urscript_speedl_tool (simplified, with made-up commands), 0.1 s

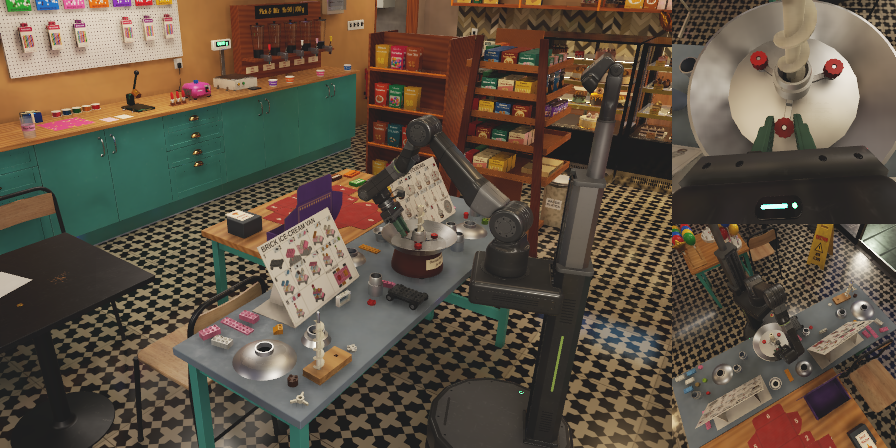R 281 955 2060, 55 79 -27, -45 0 -90, 27. Base. Camera 1093, 0 41 91, 100 0 0

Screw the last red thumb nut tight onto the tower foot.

speedl(in_tool([0.002, 0.002, 0.001, -0.58, 0.00, 0.73]), a=5)
rq_move(255)
set_base([0.000, 0.000, 0.00])
